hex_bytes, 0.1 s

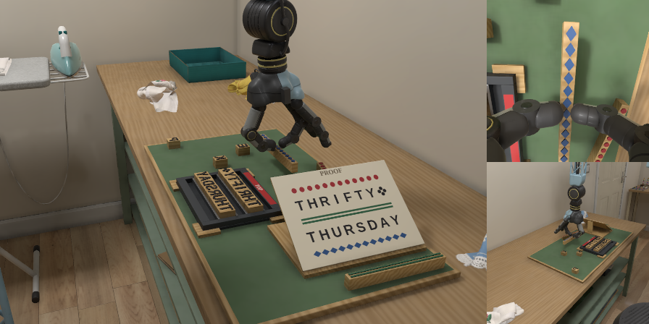R 79 408 977, 10 99 3, 93 -10 36, 7, tips 0 -17 158, 30 108 170, 0 13 160, -30 104 172. Camera 484, 0 41 91, 100 -1 0

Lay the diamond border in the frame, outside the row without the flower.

7896D07BC800800800FFF800800800800800800800800800800800800
